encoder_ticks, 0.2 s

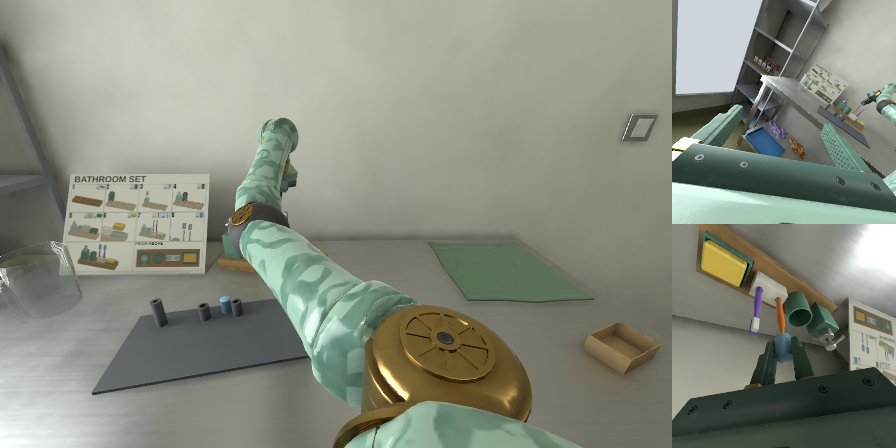R joints 101 33 54 50 88 120 105, 482 -735 199, 32 -26 -91, 63 78 0, 21. L joints -18 38 62 130 -83 78 -47, 364 381 193, 74 -66 -12, -62 -74 26, 110. Torso joints 273. Base. Head -75 23. Camera 117 -89 445, 24 -89 -38, -96 -26 0
3192,2423,2664,2619,3053,3414,3240,21,1845,2483,2749,3531,1107,2940,1509,110,273,0,0,2048,1198,2305

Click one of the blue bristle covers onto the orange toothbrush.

3192,2423,2664,2620,3053,3415,3239,0,1844,2483,2749,3530,1107,2940,1508,110,273,0,0,2048,1198,2305
